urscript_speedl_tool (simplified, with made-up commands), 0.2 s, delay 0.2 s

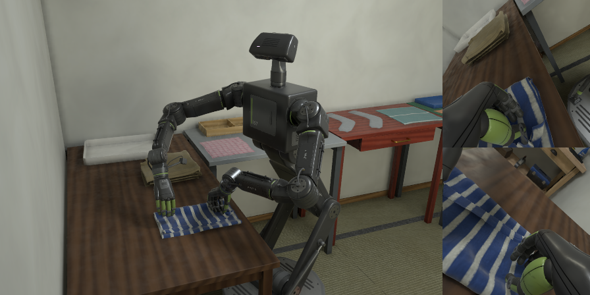R -221 855 1465, -3 99 10, 34 10 -94, 23, tips 16 30 124, 21 67 125, 4 68 125, -13 67 122, -28 69 109. L -5 882 1513, 1 100 1, 53 0 -85, 8, tips 15 -36 125, 21 -59 125, 4 -59 125, -13 -59 121, -28 -61 109. Base. Camera 899, 0 37 93, 100 1 0

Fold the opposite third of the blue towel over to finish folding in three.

right: speedl(in_tool([0.009, 0.037, -0.004, -0.12, 0.01, -0.07]), a=5)
right: rq_move(212)
right: set_thumb([0.000, 0.004, 0.003])
right: set_index([0.000, -0.010, 0.003])
right: set_middle([0.000, -0.006, 0.000])
right: set_ring([0.000, 0.000, 0.000])
right: set_little([0.000, 0.000, 0.000])
left: speedl(in_tool([0.000, 0.002, 0.000, 0.00, 0.00, 0.00]), a=5)
left: rq_move(230)
left: set_thumb([0.000, 0.000, 0.000])
left: set_index([-0.005, -0.002, -0.005])
left: set_middle([0.000, 0.000, 0.000])
left: set_ring([0.000, 0.000, 0.000])
left: set_little([0.000, 0.000, 0.000])
set_base([0.000, 0.000, 0.00])
